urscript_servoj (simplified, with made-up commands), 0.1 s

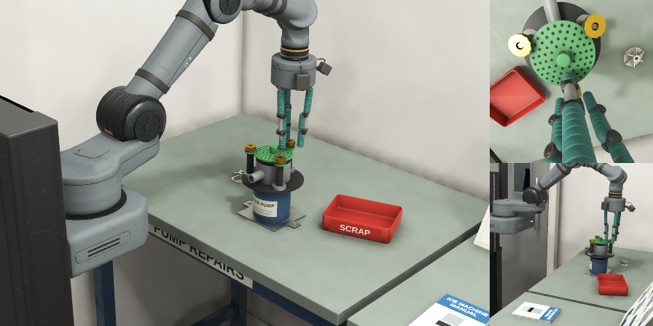R joints -17 22 38 76 -22 77 124, 640 12 179, 0 0 -100, -48 87 1, 34. Torso joints 819. Base. Camera -686 -1116 912, 66 63 -42, 70 -72 2
servoj([-0.2950, 0.3762, 0.6688, 1.3349, -0.3758, 1.3476, 2.1723])
rq_move(186)
set_torso([0.819])
set_base([0.000, 0.000, 0.0000])

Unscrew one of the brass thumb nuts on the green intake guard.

servoj([-0.3142, 0.4046, 0.6733, 1.3270, -0.3747, 1.3509, 2.3220])
rq_move(224)
